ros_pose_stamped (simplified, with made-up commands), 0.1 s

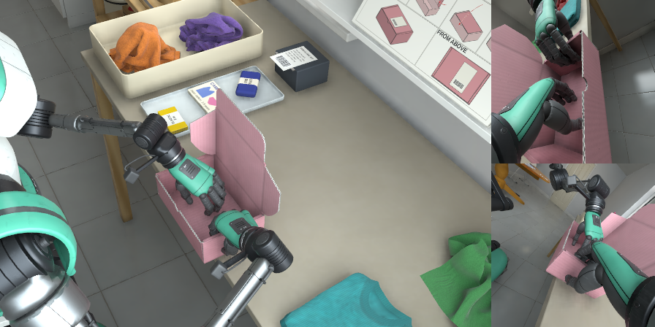R 452 -114 815, -2 35 -94, -2 94 35, 17, tips 15 32 124, 22 64 126, 4 64 125, -13 65 121, -28 64 109. L 466 20 798, 17 8 -98, -46 89 0, 41, tips 15 -17 124, 21 -71 124, 4 -76 125, -13 -77 122, -28 -79 109. Base. Camera 80 -850 1871, 36 61 -70, 87 -50 1
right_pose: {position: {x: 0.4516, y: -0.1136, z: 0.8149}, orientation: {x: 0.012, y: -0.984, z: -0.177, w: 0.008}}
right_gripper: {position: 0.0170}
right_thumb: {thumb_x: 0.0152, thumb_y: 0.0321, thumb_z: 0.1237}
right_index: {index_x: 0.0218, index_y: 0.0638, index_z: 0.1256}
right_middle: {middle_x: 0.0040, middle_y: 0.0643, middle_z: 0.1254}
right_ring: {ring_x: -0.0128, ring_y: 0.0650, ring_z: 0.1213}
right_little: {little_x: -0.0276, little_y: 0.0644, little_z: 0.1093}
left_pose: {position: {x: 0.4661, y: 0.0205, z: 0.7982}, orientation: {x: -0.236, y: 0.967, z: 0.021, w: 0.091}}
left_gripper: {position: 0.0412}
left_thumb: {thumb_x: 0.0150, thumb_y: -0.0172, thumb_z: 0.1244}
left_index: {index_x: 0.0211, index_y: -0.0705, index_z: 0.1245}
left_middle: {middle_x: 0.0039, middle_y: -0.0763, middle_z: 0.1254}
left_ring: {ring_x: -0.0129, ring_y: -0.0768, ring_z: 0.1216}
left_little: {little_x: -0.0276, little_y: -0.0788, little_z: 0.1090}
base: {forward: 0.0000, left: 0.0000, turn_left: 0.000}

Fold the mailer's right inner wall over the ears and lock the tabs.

right_pose: {position: {x: 0.4531, y: -0.1147, z: 0.8208}, orientation: {x: 0.009, y: -0.981, z: -0.195, w: 0.004}}
right_gripper: {position: 0.0002}
right_thumb: {thumb_x: 0.0182, thumb_y: 0.0621, thumb_z: 0.1107}
right_index: {index_x: 0.0203, index_y: 0.0432, index_z: 0.1174}
right_middle: {middle_x: 0.0041, middle_y: 0.0547, middle_z: 0.1214}
right_ring: {ring_x: -0.0118, ring_y: 0.0624, ring_z: 0.1201}
right_little: {little_x: -0.0269, little_y: 0.0623, little_z: 0.1087}
left_pose: {position: {x: 0.4642, y: 0.0253, z: 0.7887}, orientation: {x: -0.236, y: 0.967, z: 0.036, w: 0.086}}
left_gripper: {position: 0.0377}
left_thumb: {thumb_x: 0.0147, thumb_y: -0.0175, thumb_z: 0.1249}
left_index: {index_x: 0.0211, index_y: -0.0645, index_z: 0.1245}
left_middle: {middle_x: 0.0038, middle_y: -0.0760, middle_z: 0.1255}
left_ring: {ring_x: -0.0128, ring_y: -0.0764, ring_z: 0.1216}
left_little: {little_x: -0.0276, little_y: -0.0790, little_z: 0.1090}
base: {forward: -0.0001, left: 0.0000, turn_left: 0.000}
